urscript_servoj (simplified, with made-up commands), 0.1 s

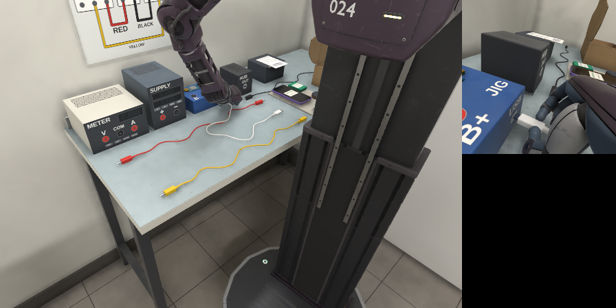R joints 2 59 -123 67 69 -33 -119, -197 -508 800, -25 -48 -84, -97 17 20, 3, tips 15 27 90, 15 48 91, 6 37 54, -9 36 48, -18 35 44. Torso joints 827. Base. Camera 528 128 1322, -60 -50 -62, -65 76 2
servoj([0.0298, 1.0357, -2.1449, 1.1692, 1.1959, -0.5724, -2.0841])
rq_move(244)
set_thumb([0.015, 0.027, 0.090])
set_index([0.015, 0.048, 0.091])
set_middle([0.006, 0.037, 0.054])
set_ring([-0.009, 0.036, 0.048])
set_little([-0.018, 0.035, 0.044])
set_torso([0.827])
set_base([0.000, 0.000, 0.0000])

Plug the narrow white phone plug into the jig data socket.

servoj([0.0327, 1.0379, -2.1420, 1.1803, 1.1919, -0.5738, -2.0727])
rq_move(255)
set_thumb([0.016, 0.030, 0.089])
set_index([0.016, 0.045, 0.089])
set_middle([0.006, 0.037, 0.055])
set_base([0.000, 0.000, 0.0001])
